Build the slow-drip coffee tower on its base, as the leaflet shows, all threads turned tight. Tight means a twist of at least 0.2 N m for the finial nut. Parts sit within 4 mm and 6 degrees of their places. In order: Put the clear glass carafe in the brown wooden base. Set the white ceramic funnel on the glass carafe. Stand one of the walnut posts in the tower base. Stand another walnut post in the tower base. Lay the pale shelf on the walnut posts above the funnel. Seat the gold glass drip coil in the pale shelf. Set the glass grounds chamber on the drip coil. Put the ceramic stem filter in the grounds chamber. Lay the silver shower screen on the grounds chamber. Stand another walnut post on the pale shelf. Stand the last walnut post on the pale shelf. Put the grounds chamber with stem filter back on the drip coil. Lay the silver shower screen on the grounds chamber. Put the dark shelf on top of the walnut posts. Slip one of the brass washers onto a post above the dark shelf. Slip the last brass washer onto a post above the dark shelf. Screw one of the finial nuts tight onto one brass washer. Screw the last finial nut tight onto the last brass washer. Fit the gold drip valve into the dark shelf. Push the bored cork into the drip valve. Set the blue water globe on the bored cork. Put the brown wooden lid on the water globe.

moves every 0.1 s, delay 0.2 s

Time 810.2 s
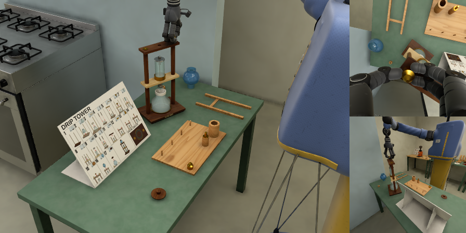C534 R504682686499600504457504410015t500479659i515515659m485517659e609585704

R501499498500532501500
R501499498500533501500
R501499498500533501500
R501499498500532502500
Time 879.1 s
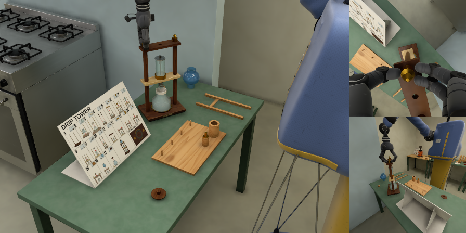C534 R470683668500600500485500599027t500475658i515524660m485525660e572546662

Rt500503500i500497500m500497500
Rt500510500i500490500m500489500e497508504
Rt500501499i500498499m500498499
Rt500502498i500498498m500498498
Rt500504497i500498498m500499498
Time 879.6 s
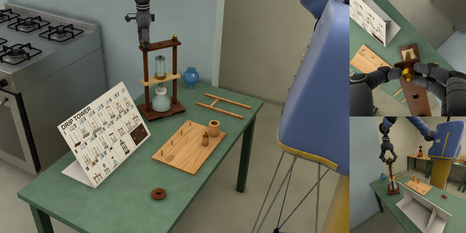C534 R470683667500600500485500599018t500479659i515519660m485520660e573546663

Rt500506497i500497498m500497498
R501498499500502500500t500507498i500495499m500496499
R501497500500520500500t500507498i500495499m500496499
R501498500500541500500
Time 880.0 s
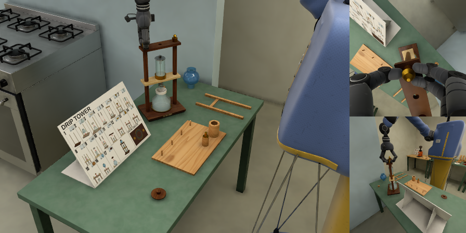C534 R470683667500600500485500599017t500479657i515519658m485518658e573547663

R501498500500552500500t500507497i500494498m500497500
R501499500501554500500t500508497
R501499500501554500500
R502499500500555500500t500508496
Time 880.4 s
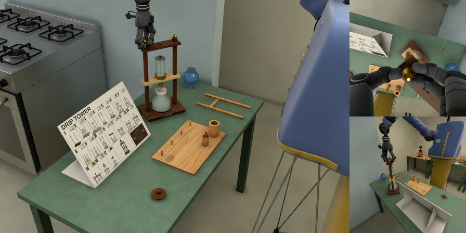C534 R470682667500600500542500591014t500480658i515518659m485516658e574552668

R502499500500554499500
R503499500500552499500
R503499500500552500500
R503499500501552500500e500518509
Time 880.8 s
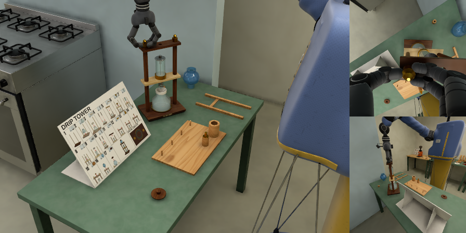C534 R470682667500600500594500534014t500480658i515517660m485516658e575560674

R503499500501552499500
R503499499500552499500
R503499498500552500500
R504499499501552500500e499517507
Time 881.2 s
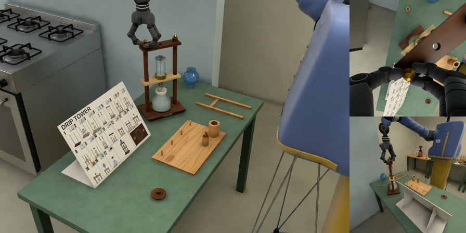C534 R470682668500600500592500461014t500480658i515517660m485516659e575567678

R504499499501552500500e498515505
R503499498500551499500e497515504
R503499498500552499500
R503499499501552500500
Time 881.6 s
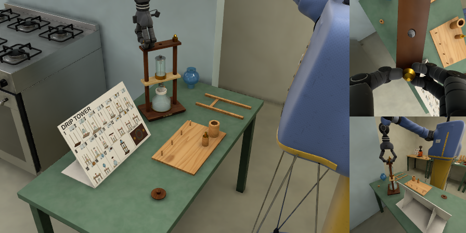C534 R470682668500600500539500408014t500480658i515517660m485516659e576573682

R503499499501551500500m500495498
R503499499501550500500e497515503
R503499498500550499500
R502499498500550499500
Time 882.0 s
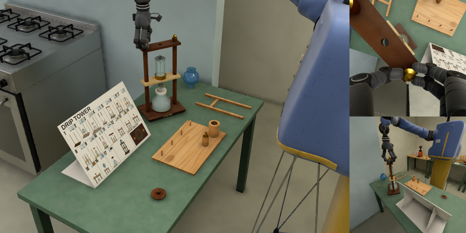C534 R470683668500600500466500406014t500481658i515518660m485518659e576579684

R502499498501549499500e496512501
R502498498501549499500
R501498499501549500500e497506500
R501498499500549500500e497502499
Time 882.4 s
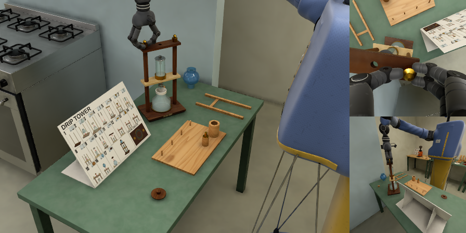C534 R470683668500600500412500452014t500481658i515518660m485518659e576584686

R500498499500549500500e497501498
R500498499500549499500e497502498
R500498500500548499500e496503498
R500498500500541500500e497502499
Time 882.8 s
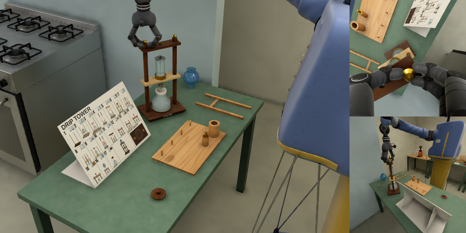C534 R471683667500600500403500523014t500481658i515518659m485516659e576585686

R500498500501523500500
hold
hold
R501498499500500500500
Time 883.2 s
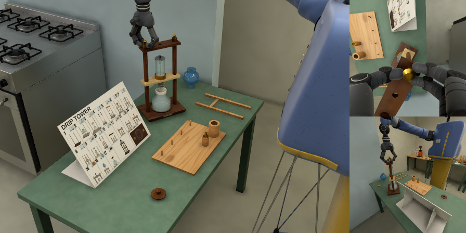C534 R470683667500600500424500564014t500481658i515518659m485516659e576584686

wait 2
R500498499
Rt500506497
R500498500t500503499i500497499m500498499
Rt500499500i500500501m500501500e497497497
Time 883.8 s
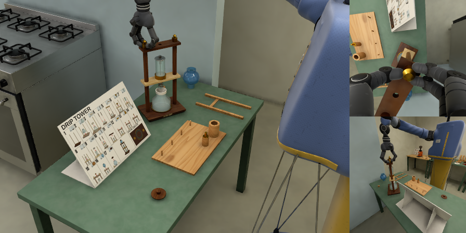C534 R471683667500600500424500565014t500481658i515518659m485516659e576585686

R501498501499487500500t500499500i500502500m500502500
R501498501499467500500t500498500i500503500m500504500e499491496
R500499500500454500500t500497500i500504500m500505500
R500498499500450501500t500496500i500505500m500506500
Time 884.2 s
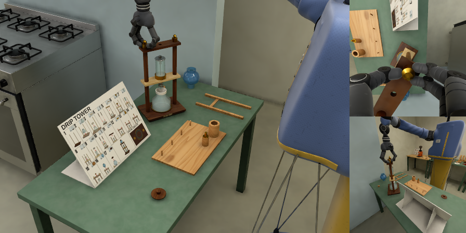C534 R471683667500600500416501555017t500478659i515519660m485517659e576583685

R500498498499449501500t500496500i500505500m500505501e498490495
R501497498499449500500t500498500i500503500
R501498498500449500500i500501500
R501498499500449501500e497489494
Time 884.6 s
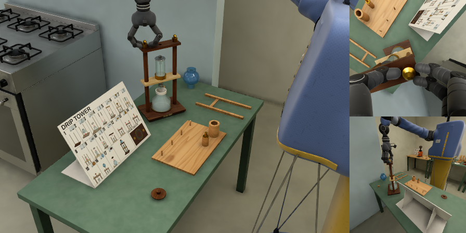C534 R470683668500600499401500484027t500474659i515524660m485523660e576578684

R500498499500449501500
R501498498500450500500
R501499498500450500500e496489492
R500499498500449500500
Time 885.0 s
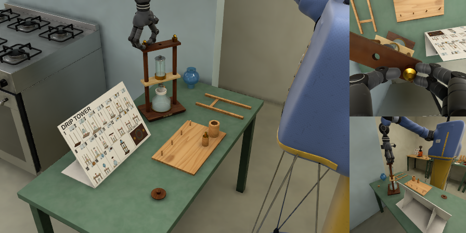C534 R470683668500600500439500421028t500474659i515525660m485524660e576572681

R501497498500449500500
R501498499499449501500e497487491
R500498499499449501500
R500498499500449501500
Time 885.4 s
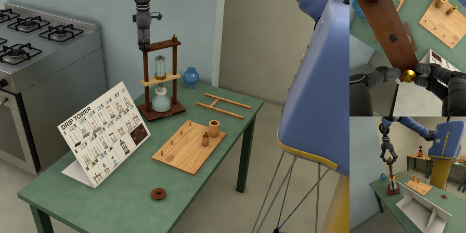C534 R471683668501600500510500401028t500474659i515525660m485524660e575566678

R501498498500448500500e495487488
R501498499500447500500
R500498498500447501500e494485485
R501498498500447501500
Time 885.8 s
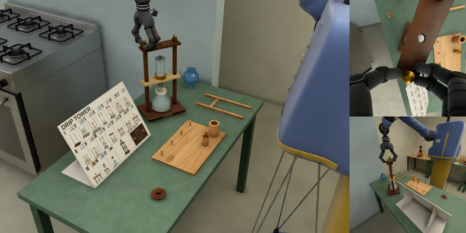C534 R471683668501600500577499436028t500474659i515525660m485524660e575559673

R501498498500447500500
R500498499500448500500
R500498499499449501500t500501500
R501498499499450501500
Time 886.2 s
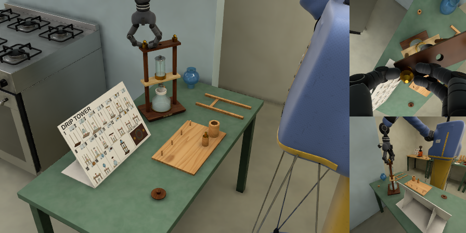C534 R471683668501600500600499509028t500474659i515525660m485524660e574551667

R502498499500451500500e496498495
R501498498500452500500e496504500
R501499499499452500500e497505502
R501499499500452501500e497504501
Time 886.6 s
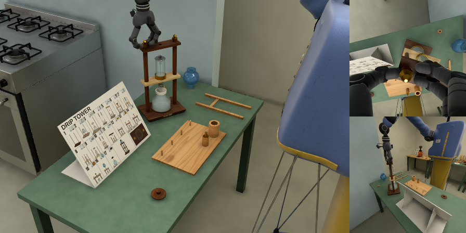C534 R470683667501600500567500574028t500473659i515525660m485524660e572546662

R501498498500452501500e498504501
R501498498500456500500t500502499e497505501
R501498499500473500500
hold
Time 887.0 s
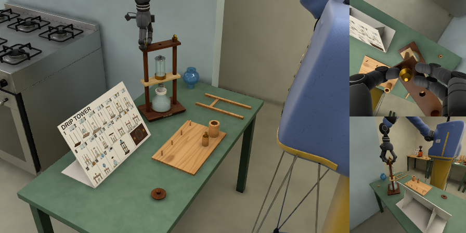C534 R471683667500600500502500600028t500473659i515525660m485524660e573546662

hold
hold
hold
R500498498i500495500m500495500e497508503
Rt500500499i500489500e498510506
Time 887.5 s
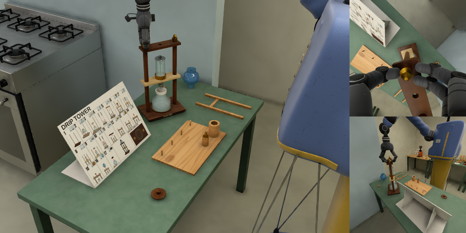C534 R471683668500600500487500599028t500474659i515525660m485524660e573546662

R500499498t500499500m500495500
R500499497i500495500m500495500
R501499496i500497500m500495500
R501498496500504500500t500502500i500499500m500500499
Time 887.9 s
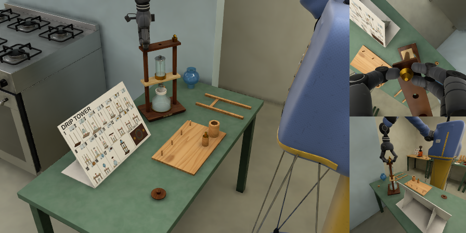C534 R470683667500600500487500599021t500474658i515516660m485519660e573547664

R501498497500522500500t500505498i500497498m500499498
R501499498500542500500t500508497i500494497m500498498
R502499498500552500500t500507497i500493496m500496498
R502499498501554500500t500507497i500491496m500494498
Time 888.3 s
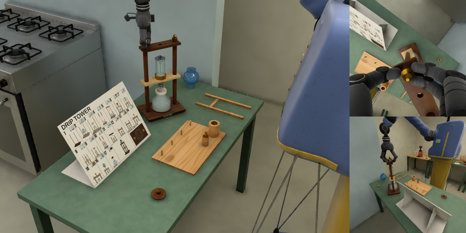C534 R470683667500600500509500600018t500476658i515516661m485517659e573549665

R502499498501554499500
R501498498500554499500i500492497
R501498498500552500500t500507497e499520511
R501498498501551500500
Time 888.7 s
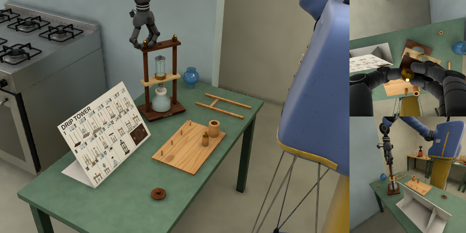C534 R470683667500600500577500564016t500477658i515515660m485515659e575557672

R501499498501551500500
R501499498501551500500
R501499498500551500500e498518508
R501499498500551500500
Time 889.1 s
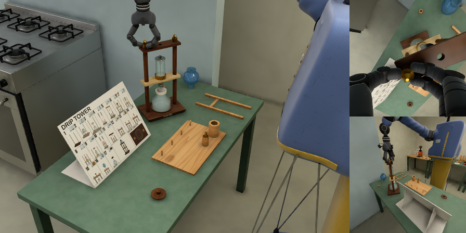C534 R470683667500600500600500493015t500477658i515514660m485515659e576564677

R502499498501551499500
R502499498501551499500
R501499498501551500500e498516505
R502499498500550500500
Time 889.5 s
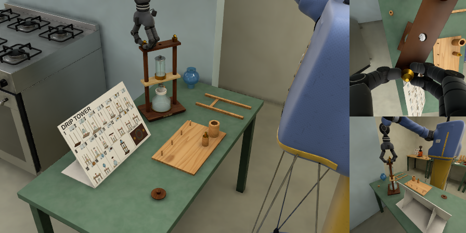C534 R470683667500600500568500426015t500477658i515513660m485515659e576571680

R502499498500550500500
R502499499501551499500e496515503
R502499499501551499500
R502499498501551500500
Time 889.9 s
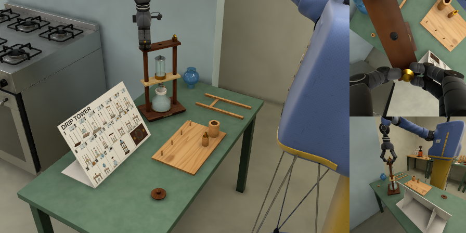C534 R470683667500600499499499400015t500477658i515513660m485516659e576577683

R502499498500550500500e497514503
R502499498500549499500
R502499498501549499500
R502499498501549499500e496510500
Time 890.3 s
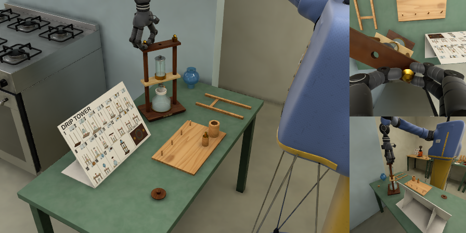C534 R470683667500600499432499427015t500477658i515513660m485516659e576582685

R502499498501548500500e497507500
R502499498500548500500i500495497m500492497e497503499
R502498498500548499500e498503499
R502498498500549499500e496503498
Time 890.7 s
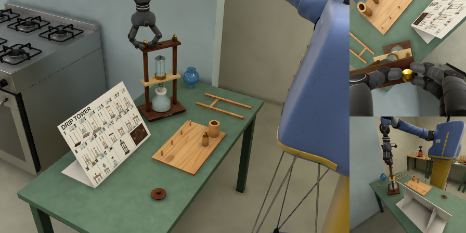C534 R470683667500600500400500490015t500478658i515513660m485517659e576585686

R502499498500549499500e498503499
R502499498500538500500
R502498498500518500500
hold
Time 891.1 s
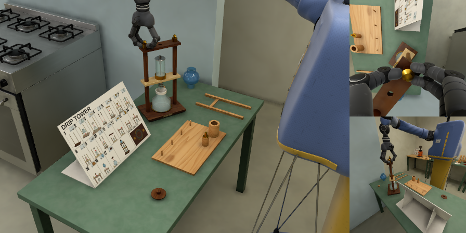C534 R470683667500600500418500558015t500478658i515514660m485517660e576585686

R502498498500500500500
hold
hold
R502499498t500503499i500497499m500496498e497497497
R502500498500496500500t500499500i500499500m500499500e497493496
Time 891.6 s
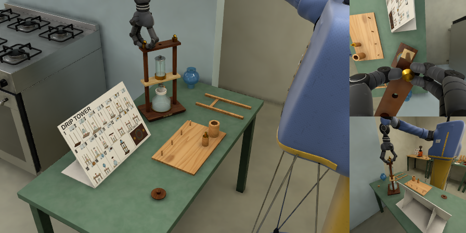C534 R470683667500600500424500565015t500478658i515514660m485517660e576585686

R502499498500480500500t500498500i500502500m500502500e497493496
R502500498499461500500t500497500i500503500m500503500
R501500498499451500500t500496500i500503500m500505500e497492495
R501499498500449500500t500496500i500508499m500506500
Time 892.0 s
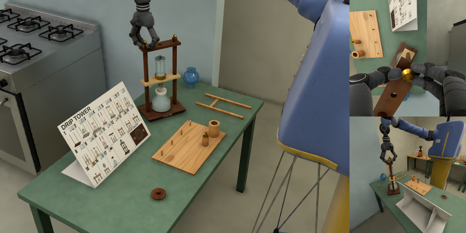C534 R470683667500600500417500556017t500477658i515516661m485517660e576582685

R500498498500449501500t500499500i500508499m500506500
R501498498500449500500i500506499m500503500e498490494
R501498499500449500500i500502500
R500497499500450500500i500499500e497489493
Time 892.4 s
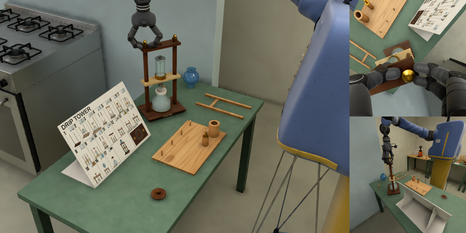C534 R470683667500600500401500486027t500473658i515523660m485523660e576578684

R500498499499450500500
R500498499499449501500t500500501e497488493
R501499498500449501500
R501498498500449501500
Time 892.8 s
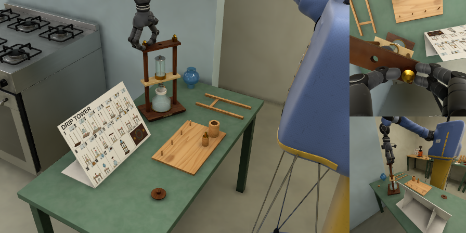C534 R470683667501600500438500422028t500474658i515525660m485524660e576572681

R501498498500450500500e496487490
R500498499500450500500
R500498498500449500500
R501498499500449501500e496486489
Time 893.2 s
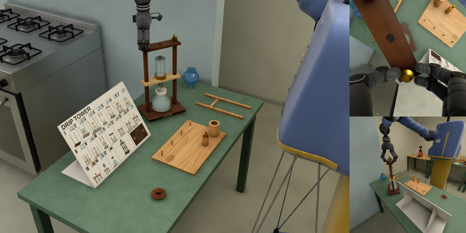C534 R471683667500600500509500400028t500474659i515524660m485524660e576565678

R501498499499449501500
R501498498500449501500
R500498498500448500500e493486485
R500498499500447500500
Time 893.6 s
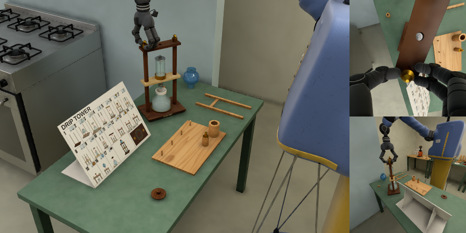C534 R470683667500600499575499434028t500474659i515524660m485524660e575558673

R500498498500447501500
R501498499499447501500e494486484
R501498499499447500500
R501498498500448500500e494494489
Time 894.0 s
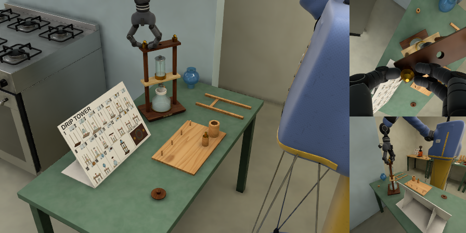C534 R470683667500600500600500506028t500474659i515524660m485524660e573551667

R501498498500451501500e497502499
R501498499500452501500e498504502
R500498500500452501500e497504501
R500499498500452500500e496505500
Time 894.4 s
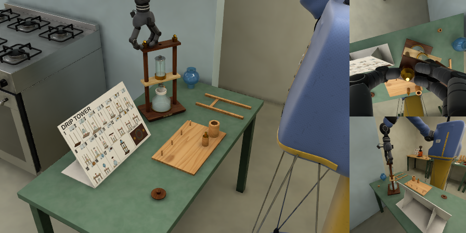C534 R471683666501600500568500573028t500474659i515524660m485524660e572546662

R500498498500451500500e496505500
R500498498499462500500e497505501
R501498499500481500500
hold
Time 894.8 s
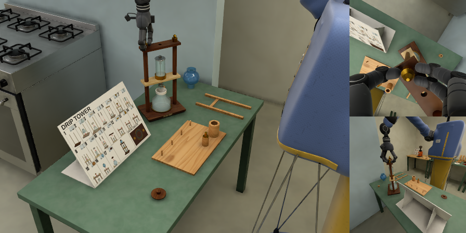C534 R470683667500600500503500600028t500474659i515524660m485524660e572546662

R501498498500500500500
hold
Rt500508499i500492500m500492500
R500499498t500501499i500499500m500499500e498510506
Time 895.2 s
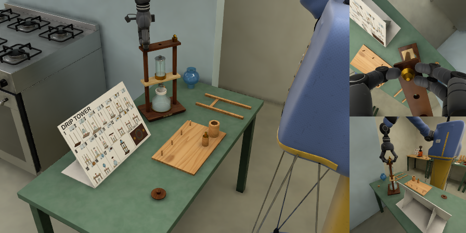C534 R471683667500600500486500599028t500474659i515524660m485524660e572546662

Rt500503498i500498499m500498499e498511507
Rt500498500i500495500m500495500
Ri500495500m500495500
hold
